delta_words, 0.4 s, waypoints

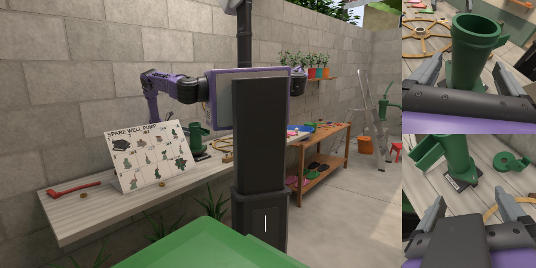R 116 293 1455, -75 64 -14, -18 0 98, 94. L -94 317 1400, 96 29 -5, -5 1 -100, 94. Base. Camera 1282, -1 23 97, 100 5 0

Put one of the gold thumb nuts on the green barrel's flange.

R right 0 L left 85 up 29 near 40 tipnear 1 ccw 12 tipleft 4 open 1 B500500500
